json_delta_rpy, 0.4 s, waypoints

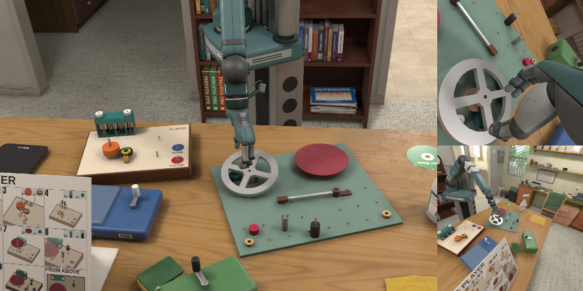R 266 541 104, 10 -23 -97, 12 97 -22, 58, tips 15 10 124, 24 83 125, 6 83 125. Base. Camera 680 1598 924, -26 -78 -57, -93 36 -6

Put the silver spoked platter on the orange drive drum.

{"arm": {"position": {"x": -19.2, "y": 21.0, "z": -20.9}, "rotation": {"roll": -0.7, "pitch": -0.6, "yaw": 4.0}, "thumb": {"thumb_x": 0.1, "thumb_y": 0.3, "thumb_z": -0.1}, "index": {"index_x": 0.0, "index_y": 0.2, "index_z": 0.0}, "middle": {"middle_x": 0.0, "middle_y": 0.1, "middle_z": 0.0}}, "base": {"forward": -0.1, "left": 0.0, "turn_left": 0.0}}
